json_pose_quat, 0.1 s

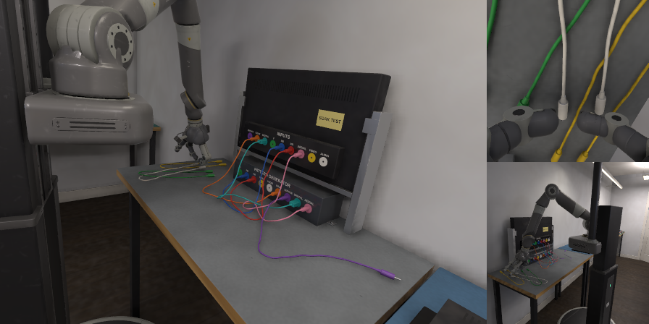R 421 446 44, 19 22 -96, -34 93 14, 17, tips 0 -21 158, 30 124 157, 0 19 160, -30 125 157. Base. Camera 93 -637 391, 43 85 -28, 90 -42 11
{"arm": {"position": [0.421, 0.446, 0.044], "rotation": [0.114, -0.162, 0.976, 0.092], "gripper": 0.017, "thumb": [0.000, -0.021, 0.158], "index": [0.030, 0.124, 0.157], "middle": [0.000, 0.019, 0.160], "ring": [-0.030, 0.125, 0.157]}, "base": [0.000, 0.000, 0.000]}

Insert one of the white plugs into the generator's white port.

{"arm": {"position": [0.415, 0.444, 0.022], "rotation": [0.111, -0.193, 0.970, 0.095], "gripper": 0.018, "thumb": [0.000, -0.022, 0.158], "index": [0.030, 0.125, 0.157]}}
